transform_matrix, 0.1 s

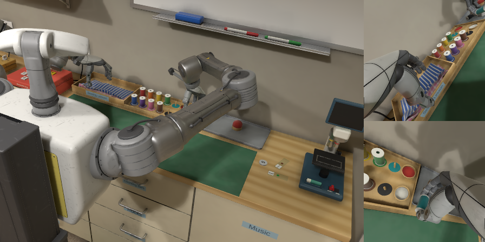R 692 -145 67, -29 9 -95, 91 -30 -30, 40, tips 14 23 134, 25 79 136, 6 79 135, -11 74 131. L 656 288 118, 12 -6 -99, -88 46 -14, 77, tips 11 -4 134, 25 -97 135, 6 -98 135, -12 -98 131. Base. Camera -465 -562 851, 77 30 -56, 40 -91 7
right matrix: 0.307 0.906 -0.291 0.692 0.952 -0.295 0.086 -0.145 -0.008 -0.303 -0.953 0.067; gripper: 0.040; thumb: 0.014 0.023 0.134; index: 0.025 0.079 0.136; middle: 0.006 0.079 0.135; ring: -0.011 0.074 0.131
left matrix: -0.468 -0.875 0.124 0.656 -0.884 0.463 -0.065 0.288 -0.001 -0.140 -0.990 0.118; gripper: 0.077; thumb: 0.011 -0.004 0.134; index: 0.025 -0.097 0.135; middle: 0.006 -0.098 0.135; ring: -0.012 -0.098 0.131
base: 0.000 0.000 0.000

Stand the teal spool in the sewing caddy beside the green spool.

right matrix: 0.406 0.878 -0.252 0.681 0.914 -0.397 0.088 -0.149 -0.023 -0.266 -0.964 0.073; gripper: 0.025; thumb: 0.014 0.031 0.132; index: 0.024 0.073 0.135; middle: 0.006 0.076 0.134
left matrix: -0.468 -0.875 0.124 0.656 -0.884 0.463 -0.064 0.288 -0.001 -0.140 -0.990 0.118; thumb: 0.011 -0.005 0.133; ring: -0.011 -0.098 0.131
